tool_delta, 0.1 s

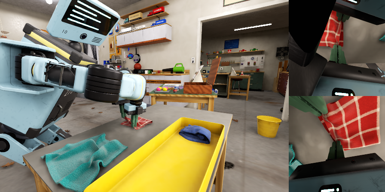R -63 286 702, -12 99 7, 79 5 61, 2. L -125 254 768, 9 99 -9, -76 1 -65, 2. Base. Camera 302, 0 18 98, 100 2 0

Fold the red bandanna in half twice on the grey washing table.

R500502495499499499499 L500498498500500500498 B500500500
